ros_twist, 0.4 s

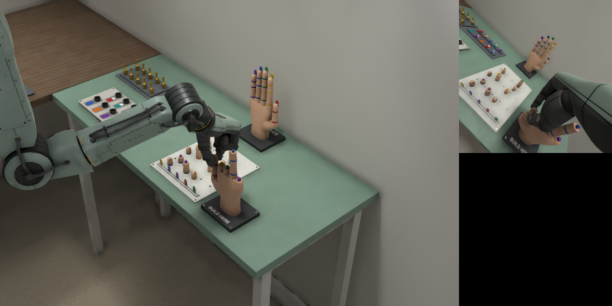R 535 49 138, 1 0 -100, 89 46 1, 3, tips 20 39 148, 22 69 150, 8 54 76, -14 52 67. Base. Camera 74 -1067 1066, 32 73 -60, 91 -41 0

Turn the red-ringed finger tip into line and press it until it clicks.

twist: {linear: {x: -0.001, y: -0.001, z: 0.001}, angular: {x: 0.01, y: 0.01, z: 0.46}}
gripper: {position: 0.000}
thumb: {thumb_x: 0.000, thumb_y: 0.000, thumb_z: 0.000}
index: {index_x: 0.000, index_y: 0.000, index_z: 0.000}
middle: {middle_x: 0.000, middle_y: 0.000, middle_z: 0.000}
ring: {ring_x: 0.000, ring_y: 0.000, ring_z: 0.000}
cmd_vel: {linear: {x: 0.000, y: 0.000}, angular: {z: 0.000}}
